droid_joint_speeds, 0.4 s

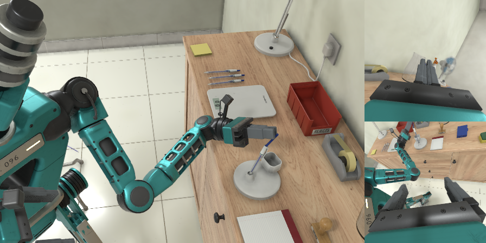R joints 76 37 -29 132 -80 90 32, 317 -50 291, 22 72 -66, 89 -42 -16, 94. L joints 47 -12 80 108 61 -77 115, 491 496 185, 91 11 39, 0 -96 29, 4. Torso joints 71. Camera 722 -206 910, -43 57 -70, 79 61 1

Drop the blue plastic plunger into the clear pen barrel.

[0.00, 0.00, 0.00, 0.00, 0.00, 0.00, 0.00, 0.00, 0.01, -0.10, 0.17, -0.17, 0.53, 0.09, -0.42, 1.00, 0.001]
